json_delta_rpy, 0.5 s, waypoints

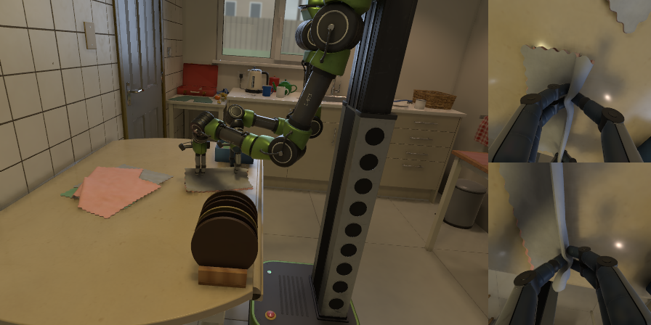R 356 -99 834, 0 0 -100, 32 -95 0, 0, tips 0 -10 146, 12 4 147, -12 4 147. L 505 -43 834, 0 0 -100, 36 -93 0, 0, tips 0 8 145, 12 -5 146, -12 -6 146. Base. Camera 279 1116 1342, 3 -93 -36, -100 -6 6

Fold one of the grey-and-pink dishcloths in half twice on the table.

{"right": {"position": {"x": -0.2, "y": -0.1, "z": 0.0}, "thumb": {"thumb_x": 0.0, "thumb_y": 24.8, "thumb_z": -13.6}, "index": {"index_x": 0.0, "index_y": -18.9, "index_z": -9.7}, "middle": {"middle_x": 0.0, "middle_y": -19.9, "middle_z": -10.5}}, "left": {"position": {"x": 0.3, "y": 0.0, "z": 0.1}, "thumb": {"thumb_x": 0.0, "thumb_y": -22.8, "thumb_z": -12.8}, "index": {"index_x": 0.0, "index_y": 18.3, "index_z": -9.7}, "middle": {"middle_x": 0.0, "middle_y": 18.2, "middle_z": -9.4}}}
